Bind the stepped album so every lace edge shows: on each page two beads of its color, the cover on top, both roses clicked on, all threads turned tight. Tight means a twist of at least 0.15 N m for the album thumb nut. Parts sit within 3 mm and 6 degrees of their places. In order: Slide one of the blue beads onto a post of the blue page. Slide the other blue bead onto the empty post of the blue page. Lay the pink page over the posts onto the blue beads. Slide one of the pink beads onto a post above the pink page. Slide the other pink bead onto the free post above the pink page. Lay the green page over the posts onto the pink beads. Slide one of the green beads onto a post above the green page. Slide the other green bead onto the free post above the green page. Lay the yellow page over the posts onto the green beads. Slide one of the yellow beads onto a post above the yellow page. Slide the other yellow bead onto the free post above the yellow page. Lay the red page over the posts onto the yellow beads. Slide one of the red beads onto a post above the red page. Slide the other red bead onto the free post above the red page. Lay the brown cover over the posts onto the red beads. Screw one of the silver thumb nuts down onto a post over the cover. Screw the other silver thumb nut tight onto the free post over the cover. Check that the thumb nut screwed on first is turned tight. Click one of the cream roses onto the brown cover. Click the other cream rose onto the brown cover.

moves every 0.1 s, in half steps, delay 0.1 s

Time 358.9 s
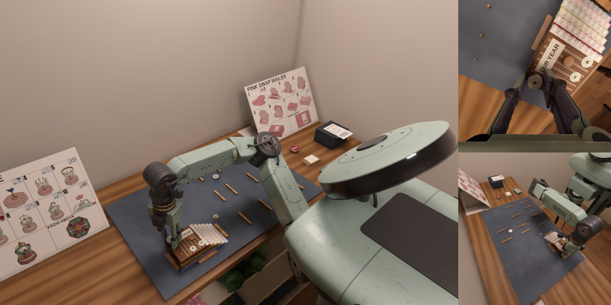C536 R456694402500600500592500461032e529647454

R500500500500484500500
R500500500500444500500e486530512
R500500500500410500500
R500502500500398500500
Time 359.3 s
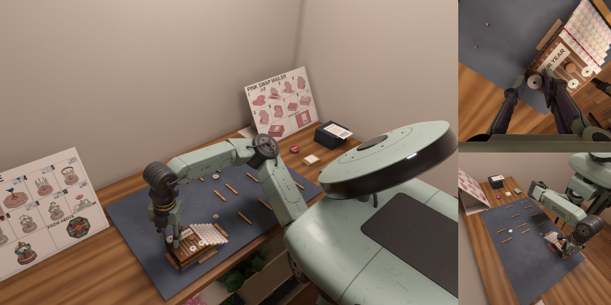C536 R456694402500600500600500499032e526653456

R500500500500398500500
R499500499500396500500e476544508
R500500500500398500500e489520503
R500500500500398500500e497502500
